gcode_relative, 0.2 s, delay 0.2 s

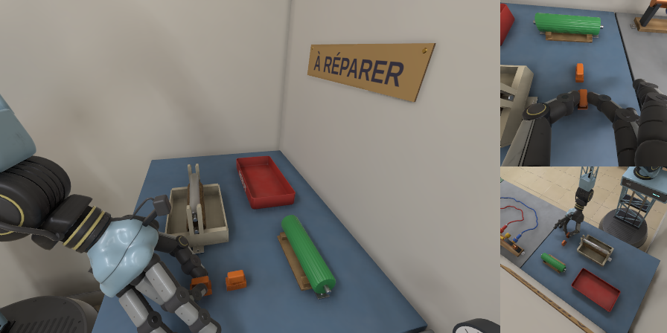R 702 -218 42, 71 -4 -71, -2 -100 4, 7, tips 0 -17 175, 30 95 176, 0 13 177, -30 95 177. Camera 736 -490 405, 18 87 -46, 98 -20 2

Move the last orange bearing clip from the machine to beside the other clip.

G91 G1 X-0.5 Y0.4 Z-0.6 A0.0 B0.0 C0.0 S0.0
